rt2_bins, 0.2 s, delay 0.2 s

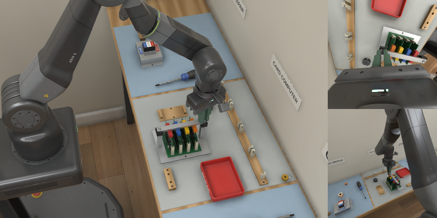R 564 -48 110, 0 0 -100, -95 -33 0, 8. Base. Camera 255 -790 1121, 15 62 -77, 97 -23 0

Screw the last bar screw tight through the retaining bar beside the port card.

0 128 128 128 129 128 42 255 128 128 128
